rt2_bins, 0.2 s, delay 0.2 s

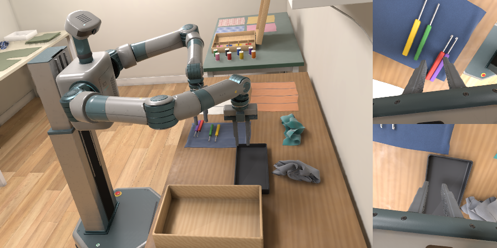R 715 -209 85, 0 0 -100, 100 -6 0, 32. L 523 48 49, 0 0 -100, -87 -49 0, 41. Base. Camera 711 -1421 895, -15 85 -50, 99 10 -13

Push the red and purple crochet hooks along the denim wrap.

0 128 128 128 128 128 128 191 124 130 126 128 129 91 173 128 128 128
